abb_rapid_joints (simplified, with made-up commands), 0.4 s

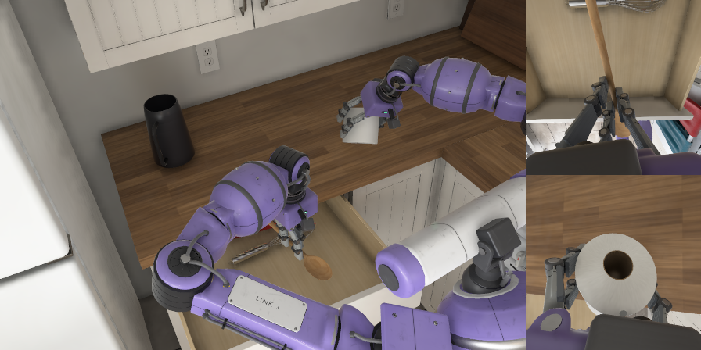R joints 137 71 -91 78 -81 62 -127, 809 -177 270, 48 19 -86, -18 -93 -31, 97. L joints 141 83 -92 117 -71 86 -106, 533 168 217, 1 0 -100, 21 -98 1, 10. Torso joints 291. Camera -210 475 1119, 73 -24 -64, -39 -92 -10
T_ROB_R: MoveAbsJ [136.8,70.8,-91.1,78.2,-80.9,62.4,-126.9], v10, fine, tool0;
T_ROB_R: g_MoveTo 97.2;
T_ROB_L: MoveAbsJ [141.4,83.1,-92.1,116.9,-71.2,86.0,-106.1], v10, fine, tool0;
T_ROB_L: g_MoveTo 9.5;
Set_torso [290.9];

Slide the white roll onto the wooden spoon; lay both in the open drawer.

T_ROB_R: MoveAbsJ [136.8,66.6,-88.9,72.8,-70.9,70.7,-122.9], v150, fine, tool0;
T_ROB_R: g_MoveTo 95.2;
T_ROB_L: MoveAbsJ [141.2,81.5,-89.2,116.1,-70.3,87.8,-121.5], v60, fine, tool0;
T_ROB_L: g_MoveTo 0.0;
Set_torso [292.4];
